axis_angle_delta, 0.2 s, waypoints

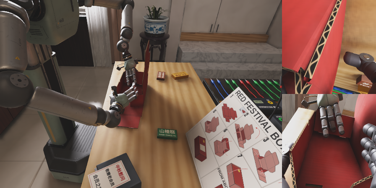R 435 -101 84, 0 100 -3, 95 1 31, 104, tips 0 -63 145, 23 60 147, 0 59 147, -23 63 146. L 469 101 29, 43 -26 -86, 11 96 -24, 43, tips 0 31 130, 23 -98 133, 0 -30 134, -23 -97 134. Base. Camera 619 -817 586, -10 81 -58, 99 15 3

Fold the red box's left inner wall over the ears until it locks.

right position: -0.1 -0.1 -0.5; rotation: 0.06 1.00 -0.01 1.5; gripper: 10.2; thumb: 0.0 0.1 0.0; index: 0.0 0.0 0.0; middle: 0.0 0.0 0.0; ring: 0.0 -0.3 0.2
left position: 0.0 0.3 -0.1; rotation: -0.87 -0.17 -0.47 6.0; gripper: 2.5; thumb: 0.0 -0.5 -0.2; index: 0.0 0.4 0.3; middle: 0.0 0.8 -0.5; ring: 0.0 0.4 0.3
base: 0.0 0.0 0.0
